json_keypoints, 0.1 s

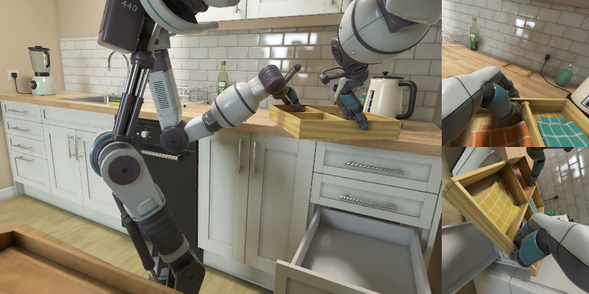R 548 -311 988, 40 -34 -85, 48 87 -12, 1, tips 23 47 153, 32 67 155, 6 68 153. L 649 66 987, 72 -16 -68, -32 -94 -12, 0, tips 22 -50 153, 31 -70 154, 6 -71 154. Base. Camera -232 -866 1128, 46 85 -25, 88 -47 3
{"right": {"points": [500.6, -270.6, 1090.0, 543.5, -319.8, 988.8, 553.3, -302.0, 986.3], "thumb": [22.6, 46.8, 153.0], "index": [31.5, 67.3, 155.3], "middle": [5.5, 68.3, 153.2]}, "left": {"points": [562.4, 84.8, 1068.1, 645.6, 56.2, 985.8, 652.0, 75.2, 988.1], "thumb": [21.7, -50.1, 152.6], "index": [31.0, -70.4, 154.1], "middle": [6.3, -70.8, 154.1]}, "base": [0.0, 0.0, 0.000]}

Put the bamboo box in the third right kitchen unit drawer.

{"right": {"points": [495.2, -290.0, 1091.4, 537.5, -341.1, 990.9, 547.4, -323.9, 988.4], "thumb": [22.5, 76.9, 139.9], "index": [29.2, 48.5, 147.2], "middle": [5.7, 62.9, 151.1]}, "left": {"points": [563.8, 62.8, 1071.1, 646.2, 32.2, 988.8, 653.0, 50.8, 991.1], "thumb": [24.5, -73.4, 143.4], "index": [29.6, -52.9, 146.5], "middle": [6.3, -61.4, 149.6]}}
